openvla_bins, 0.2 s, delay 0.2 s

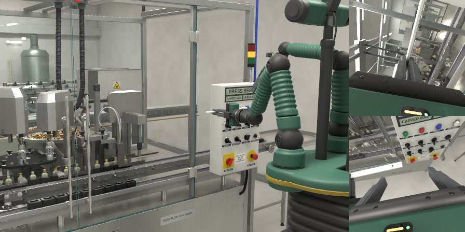R 468 -146 2146, -36 75 56, 77 -10 63, 109. L 215 -22 2063, -63 -12 77, 0 99 15, 7. Base. Camera 1693, 0 -99 -15

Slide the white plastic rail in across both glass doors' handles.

128 128 128 128 128 128 253 128 128 128 128 128 128 0 131 158 128
